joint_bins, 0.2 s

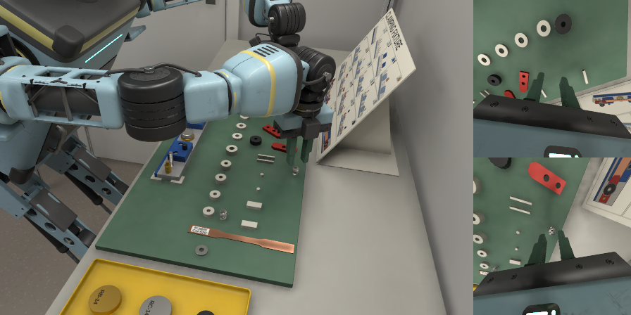R joints 127 9 -96 58 96 -88 -72, 636 -68 879, 1 -1 -100, 86 50 0, 24. L joints 136 33 -105 91 -78 82 19, 563 171 894, 1 -1 -100, 59 80 0, 32. Torso joints 336. Base. Camera 633 -755 1385, -15 78 -61, 98 21 3

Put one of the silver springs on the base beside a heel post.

128 129 128 129 128 128 129 55 128 128 128 128 128 128 128 74 128 128 128 128
